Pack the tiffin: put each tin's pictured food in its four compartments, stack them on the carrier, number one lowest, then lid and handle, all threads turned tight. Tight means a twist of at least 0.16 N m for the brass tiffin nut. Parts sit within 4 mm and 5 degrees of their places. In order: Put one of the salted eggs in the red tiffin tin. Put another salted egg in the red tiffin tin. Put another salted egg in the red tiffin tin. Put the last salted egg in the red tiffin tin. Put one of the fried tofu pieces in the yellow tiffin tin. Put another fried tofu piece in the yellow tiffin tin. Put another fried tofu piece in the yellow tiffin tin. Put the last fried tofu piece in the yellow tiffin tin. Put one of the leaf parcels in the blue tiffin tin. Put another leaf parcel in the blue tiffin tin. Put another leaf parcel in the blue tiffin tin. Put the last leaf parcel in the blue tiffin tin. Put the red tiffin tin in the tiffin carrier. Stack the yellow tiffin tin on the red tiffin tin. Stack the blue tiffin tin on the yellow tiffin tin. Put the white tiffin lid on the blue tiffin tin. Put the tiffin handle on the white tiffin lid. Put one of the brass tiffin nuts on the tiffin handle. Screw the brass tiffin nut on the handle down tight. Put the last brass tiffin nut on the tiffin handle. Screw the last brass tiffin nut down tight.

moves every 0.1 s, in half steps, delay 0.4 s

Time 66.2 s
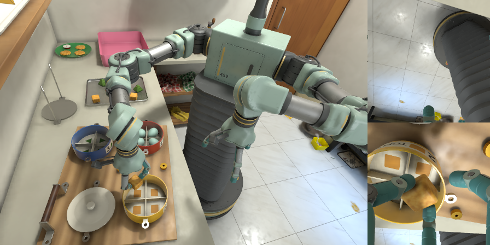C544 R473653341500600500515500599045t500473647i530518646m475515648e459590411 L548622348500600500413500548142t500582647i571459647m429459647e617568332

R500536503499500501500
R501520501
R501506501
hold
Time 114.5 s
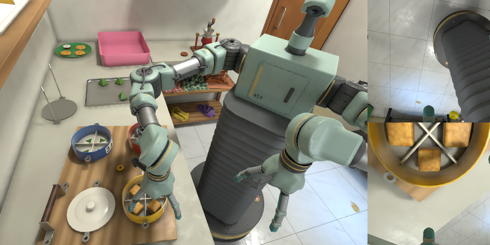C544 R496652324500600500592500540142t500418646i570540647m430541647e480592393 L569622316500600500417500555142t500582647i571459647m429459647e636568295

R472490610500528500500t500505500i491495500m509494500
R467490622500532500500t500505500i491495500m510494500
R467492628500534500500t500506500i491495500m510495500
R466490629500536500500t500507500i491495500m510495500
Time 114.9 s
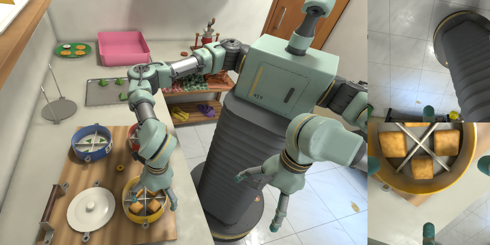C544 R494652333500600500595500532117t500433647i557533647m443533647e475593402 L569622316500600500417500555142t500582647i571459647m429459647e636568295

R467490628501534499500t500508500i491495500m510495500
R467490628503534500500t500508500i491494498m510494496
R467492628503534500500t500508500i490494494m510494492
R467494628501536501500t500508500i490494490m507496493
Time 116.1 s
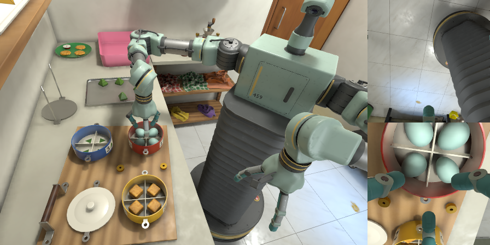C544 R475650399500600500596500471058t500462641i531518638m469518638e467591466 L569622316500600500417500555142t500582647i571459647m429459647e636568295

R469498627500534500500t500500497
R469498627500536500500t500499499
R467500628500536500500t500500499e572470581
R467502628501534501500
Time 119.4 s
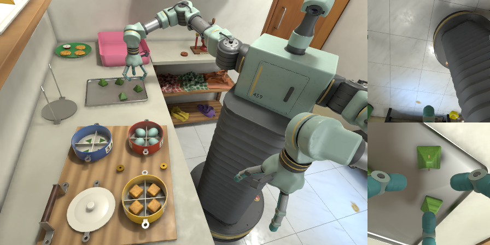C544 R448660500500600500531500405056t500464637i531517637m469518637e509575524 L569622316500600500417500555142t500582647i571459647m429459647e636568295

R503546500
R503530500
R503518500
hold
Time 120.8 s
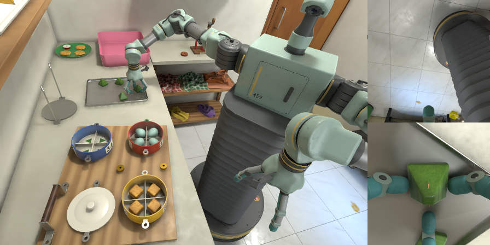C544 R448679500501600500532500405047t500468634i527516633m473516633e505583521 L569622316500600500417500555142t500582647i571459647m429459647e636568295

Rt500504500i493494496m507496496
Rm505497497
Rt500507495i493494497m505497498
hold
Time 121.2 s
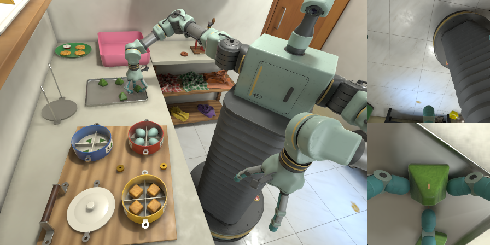C544 R448679500501600500532500405044t500468634i525515633m476514633e505583521 L569622316500600500417500555142t500582647i571459647m429459647e636568295

Ri495493498m502499500
R503498500
Ri495491497m502499501
Rm496502502
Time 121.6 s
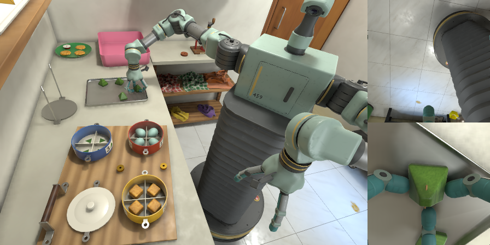C544 R448679500501600500532500405037t500468635i523515632m482510629e505583521 L569622316500600500417500555142t500582647i571459647m429459647e636568295

Rm495503502
Rm495503502
Rm495503502
Rm495503502
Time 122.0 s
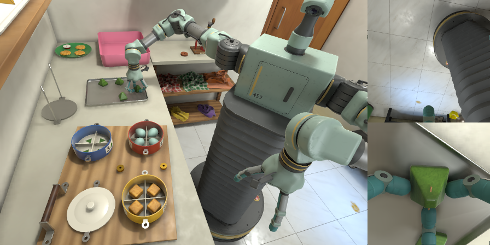C544 R448679500501600500532500405035t500469633i522516633m485509629e505583521 L569622316500600500417500555142t500582647i571459647m429459647e636568295

Rm495503502
Rm495503502
Ri495492496m495503502
hold
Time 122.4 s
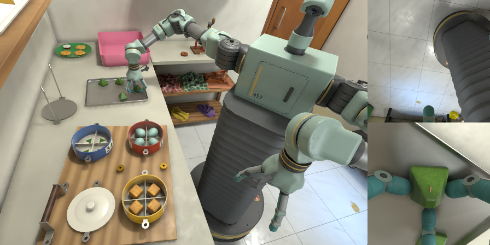C544 R448679500501600500532500405040t500469633i522516633m478513632e505583521 L569622316500600500417500555142t500582647i571459647m429459647e636568295

hold
R501490501
R503480500
R503456500
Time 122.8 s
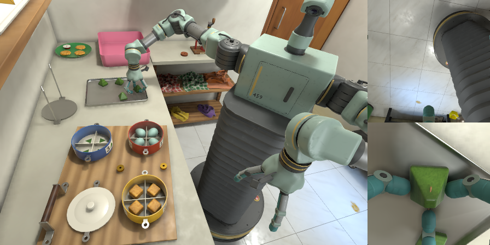C544 R448679500501600500532500405044t500469632i522516633m472516634e505583521 L569622316500600500417500555142t500582647i571459647m429459647e636568295

R504434499
R503408497
R502396490500496500500e520462509
R499400473500490500500
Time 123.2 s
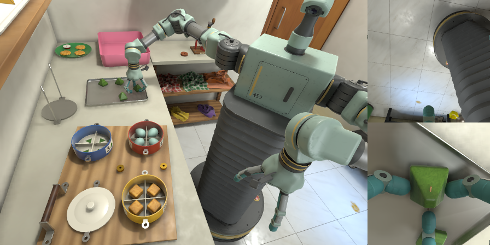C544 R448677500501600500532500405045t500469632i522516633m471516635e505583521 L569622316500600500417500555142t500582647i571459647m429459647e636568295

R497418453500480500500
R495444428500470500500
R489466408500464500500
R490478394500458500500
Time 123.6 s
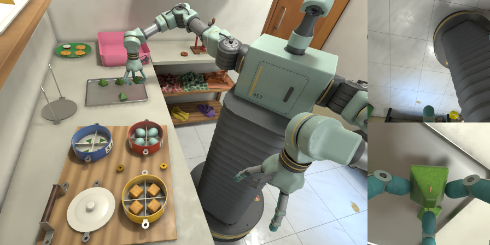C544 R448659498500600500534500406045t500469632i522516633m471517635e509575523 L569622316500600500417500555142t500582647i571459647m429459647e636568295

R490484391500458500500
R490486391500456500500e442516456
R490488391500456500500
R488488389499456501500
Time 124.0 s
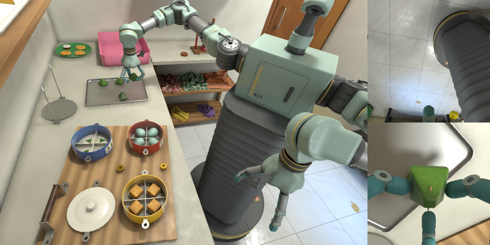C544 R446652485500600500550500413045t500469632i522516633m471517635e505572521 L569622316500600500417500555142t500582647i571459647m429459647e636568295

R491490389499456501500
R491492389497456500500
R490494391500456500500
R488496389500456500500
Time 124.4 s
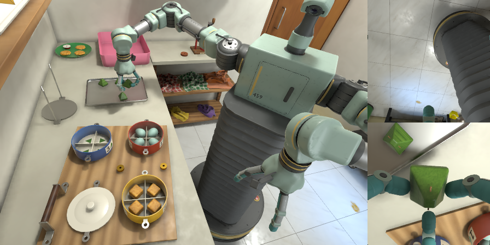C544 R443650463500600500574500433045t500469632i522516633m471517635e492574511 L569622316500600500417500555142t500582647i571459647m429459647e636568295

R488496389500456500500
R488496389499456501500
R490496391499456501500
R491498389499456501500
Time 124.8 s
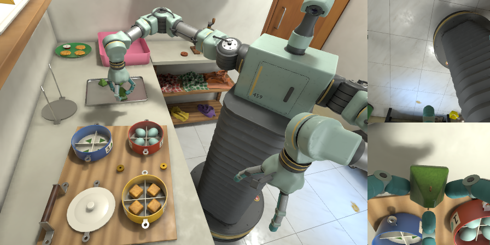C544 R441649445500600500588500453045t500469632i522516633m471517635e484578502 L569622316500600500417500555142t500582647i571459647m429459647e636568295

R491498389500456500500
R491502389500456500500e463530397
R488504389500456500500
R488506389499456501500
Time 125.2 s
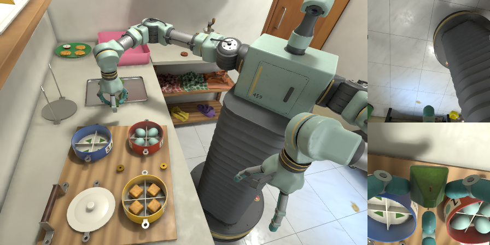C544 R438649425500600500598500479045t500469632i522516633m471517635e475585488 L569622316500600500417500555142t500582647i571459647m429459647e636568295

R490506391499458501500
R492506399500460503500
R492504411500464503500
R494502433500472503500
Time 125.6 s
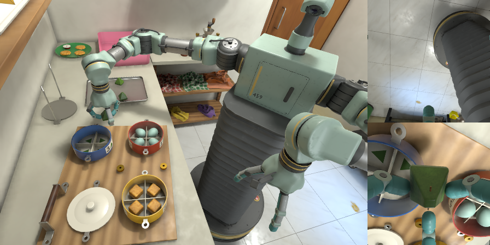C544 R436650402501600500599499511045t500469632i522516633m471517635e466592465 L569622316500600500417500555142t500582647i571459647m429459647e636568295

R498500455499482501500
R501498477500490500500
hold
hold
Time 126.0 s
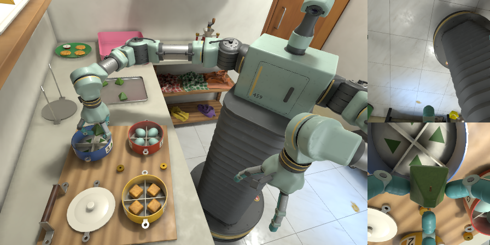C544 R434652386500600500595500532045t500469632i522516633m471517635e465593452 L569622316500600500417500555142t500582647i571459647m429459647e636568295

hold
R504506502499498501500
R507520502499496501500
R507542502499494501500
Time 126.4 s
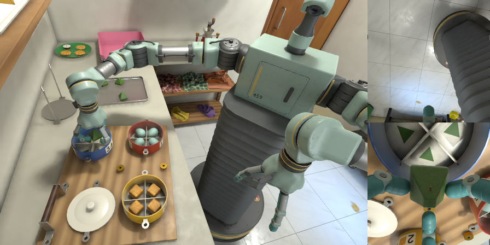C544 R433652382500600500593499538045t500469632i522516633m471517635e464594445 L569622316500600500417500555142t500582647i571459647m429459647e636568295

R507560502
R507566502
R504564502
R503550503
R501540501
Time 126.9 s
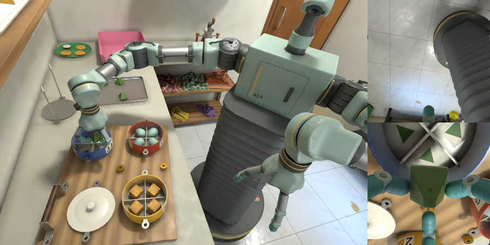C544 R434656382500600500592500540045t500469632i522516633m471517635e464595446 L569622316500600500417500555142t500582647i571459647m429459647e636568295

R501524501
R503514500
hold
hold
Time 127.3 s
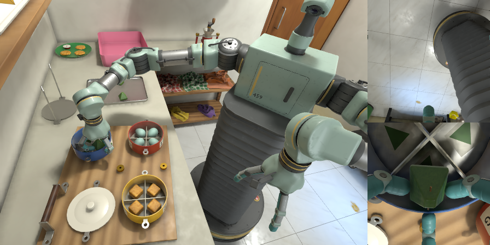C544 R434668382500600500592500540045t500469632i522516633m471517635e465601445 L569622316500600500417500555142t500582647i571459647m429459647e636568295

hold
hold
hold
hold
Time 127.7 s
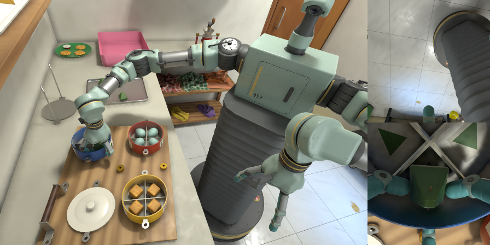C544 R434672382500600500592500540045t500469632i522516633m471517635e466603445 L569622316500600500417500555142t500582647i571459647m429459647e636568295

R503494503
hold
hold
R503496500500498500500
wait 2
Rt500503499i497496498m497501501
Rt500499500i499500500m501500500
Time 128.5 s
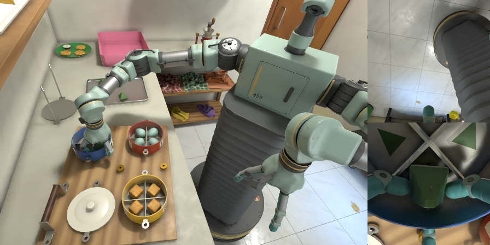C544 R434672382500600499592500540045t500469632i522516633m471517635e466603445 L569622316500600500417500555142t500582647i571459647m429459647e636568295

Rt500498502i501501500m499501502
Rt500497503i503501500m498501503
Rt500497504i504502500m497501504
Ri508503505m499500501
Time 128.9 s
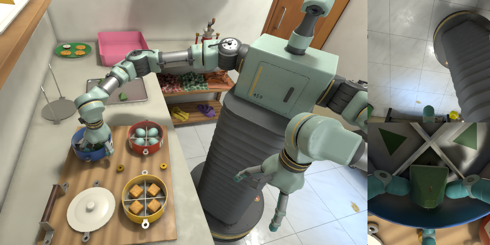C544 R434672382500600500591500541046t500469632i522516633m470517635e466603445 L569622316500600500417500555142t500582647i571459647m429459647e636568295

Ri507502505
R504498502t500499501
Rt500499499
Rt500499500
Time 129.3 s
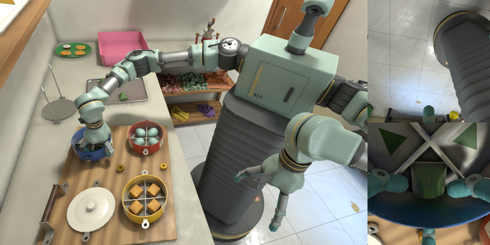C544 R434672382500600499591500541052t500466636i526518634m468518638e466603445 L569622316500600500417500555142t500582647i571459647m429459647e636568295

Ri502501501
Ri503501501
hold
hold
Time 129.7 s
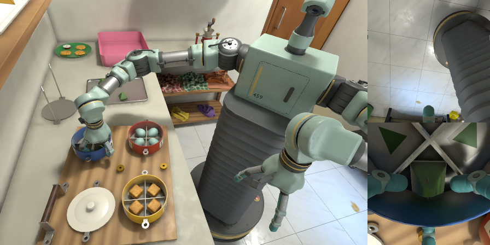C544 R434671382500600500591500541054t500465636i529518637m469518638e466603445 L569622316500600500417500555142t500582647i571459647m429459647e636568295

Ri503501501
hold
Ri504501501
Ri504502501
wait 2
R503492503
R503480503
R503458503
R503436503i500500501
R501418513i498499500
R502414528500496500500i498498499
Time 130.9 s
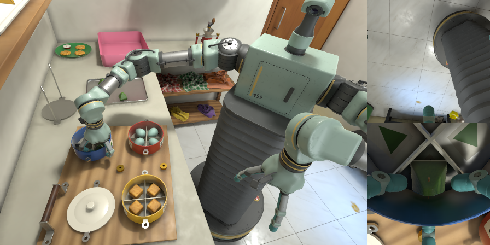C544 R434671382500600500591500541056t500465637i531519637m469518638e466603445 L569622316500600500417500555142t500582647i571459647m429459647e636568295

R502426554500492500500
R501444579500486500500
R499464603500484500500
R499478617500482500500
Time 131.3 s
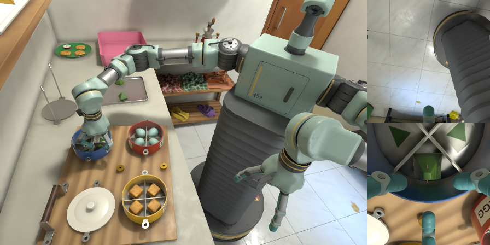C544 R434658384500600499591501542056t500464637i532519638m469518638e465596449 L569622316500600500417500555142t500582647i571459647m429459647e636568295

R500486624500480500500
R498490626501480499500
R498494626501480499500
R498496626500480500500
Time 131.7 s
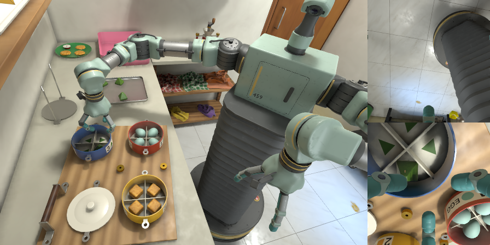C544 R434651398500600499587501549056t500464637i531518637m469518638e465592460 L569622316500600500417500555142t500582647i571459647m429459647e636568295

R498500626500480500500
R498500626500480500500
R498502626500480500500
R498502626500480500500
